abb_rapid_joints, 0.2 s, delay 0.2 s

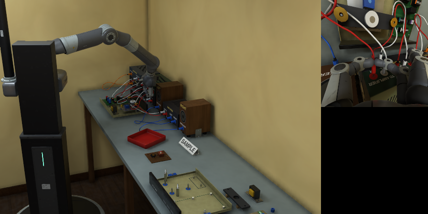R joints 64 72 11 58 3 57 -110, 531 -560 914, 38 16 -91, 84 35 41, 0, tips 0 -13 158, 30 98 175, 0 8 160, -30 97 175. Torso joints 923. Base. Camera -2178 -606 1860, 93 -2 -36, -2 -100 0
MoveAbsJ [64.1,72.5,11.0,58.1,3.0,56.5,-110.5], vmax, fine, tool0;
g_MoveTo 0.0;
Set_thumb [0.0,-13.1,157.9];
Set_index [30.3,97.8,175.0];
Set_middle [0.0,8.2,160.3];
Set_ring [-30.3,97.4,175.2];
Set_torso [922.6];
Set_base [0.0,0.0,0.0];

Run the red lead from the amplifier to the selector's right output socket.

MoveAbsJ [65.2,69.0,12.3,65.0,6.0,46.7,-109.5], vmax, fine, tool0;
Set_thumb [0.0,-10.1,156.9];
Set_index [30.3,103.0,172.5];
Set_middle [0.0,3.2,157.3];
Set_ring [-30.3,102.7,172.4];
